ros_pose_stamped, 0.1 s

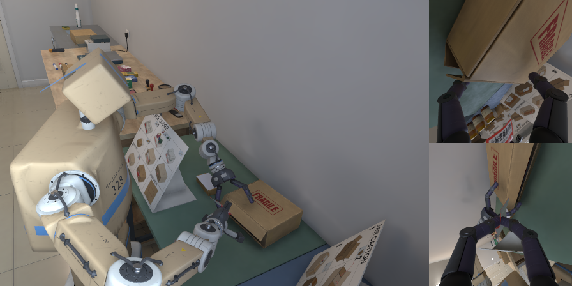R 437 -98 995, 35 85 -39, -39 -24 -89, 0, tips 0 -6 145, 0 5 146. L 501 38 899, 44 -54 -71, 82 -9 57, 104, tips 0 60 146, 0 -60 147. Base. Camera 302 -856 1684, 10 86 -50, 100 -8 5
right_pose: {position: {x: 0.4368, y: -0.0985, z: 0.9946}, orientation: {x: -0.788, y: 0.269, z: -0.031, w: 0.553}}
right_gripper: {position: 0.0000}
right_thumb: {thumb_x: 0.0000, thumb_y: -0.0062, thumb_z: 0.1447}
right_index: {index_x: 0.0000, index_y: 0.0048, index_z: 0.1455}
left_pose: {position: {x: 0.5011, y: 0.0378, z: 0.8986}, orientation: {x: 0.738, y: 0.559, z: 0.012, w: 0.378}}
left_gripper: {position: 0.1038}
left_thumb: {thumb_x: 0.0000, thumb_y: 0.0603, thumb_z: 0.1460}
left_index: {index_x: 0.0000, index_y: -0.0600, index_z: 0.1469}
base: {forward: 0.0000, left: 0.0000, turn_left: 0.000}

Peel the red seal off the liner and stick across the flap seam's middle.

right_pose: {position: {x: 0.4369, y: -0.0988, z: 0.9944}, orientation: {x: -0.788, y: 0.269, z: -0.032, w: 0.554}}
right_thumb: {thumb_x: 0.0000, thumb_y: 0.0078, thumb_z: 0.1370}
right_index: {index_x: 0.0000, index_y: -0.0175, index_z: 0.1323}
left_pose: {position: {x: 0.5070, y: 0.0423, z: 0.8931}, orientation: {x: 0.736, y: 0.554, z: 0.023, w: 0.390}}
left_thumb: {thumb_x: 0.0000, thumb_y: 0.0598, thumb_z: 0.1458}
left_index: {index_x: 0.0000, index_y: -0.0595, index_z: 0.1470}
